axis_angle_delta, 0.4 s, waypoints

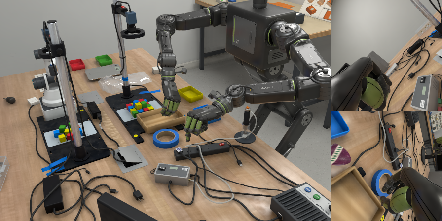R 531 47 87, 43 -11 -90, -12 98 -17, 10, tips 16 35 123, 21 59 125, 4 61 125, -13 64 122, -28 65 109. L 598 368 168, 54 17 -83, -84 8 -53, 0, tips 21 -44 80, 17 -48 125, 6 -44 74, -10 -40 66, -22 -39 60. Base. Camera 1064 1195 846, -36 -78 -51, -89 44 -5

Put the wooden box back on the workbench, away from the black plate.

right position: -0.1 0.0 -0.6; rotation: 0.64 -0.52 0.57 0.1; gripper: 1.7; thumb: 0.0 -0.4 0.1; index: 0.0 0.4 0.0; middle: 0.0 0.2 0.0; ring: 0.0 0.0 0.0; little: 0.0 0.0 0.0
left position: -10.3 4.8 2.6; rotation: -0.62 0.78 0.00 0.6; thumb: 0.0 0.0 0.0; index: 0.0 0.0 0.0; middle: 0.0 0.0 0.0; ring: 0.0 0.0 0.0; little: 0.1 0.1 0.1
base: 0.0 0.0 0.0
